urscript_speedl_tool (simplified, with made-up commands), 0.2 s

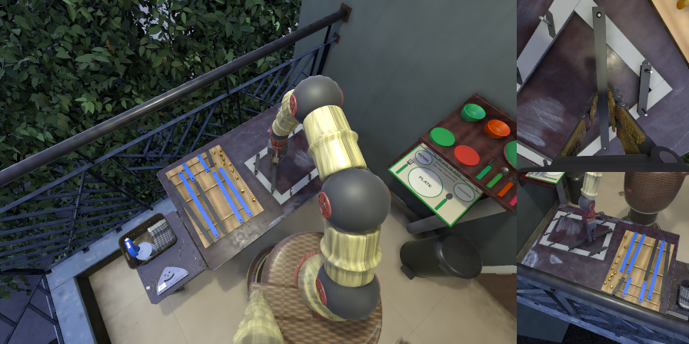R 90 1009 533, 0 100 0, -99 0 10, 20. Base. Camera 1682, 0 90 43, 100 0 0

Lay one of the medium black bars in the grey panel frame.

speedl(in_tool([-0.001, -0.001, 0.053, 0.00, 0.00, 0.00]), a=5)
rq_move(230)
set_base([0.000, 0.000, 0.00])
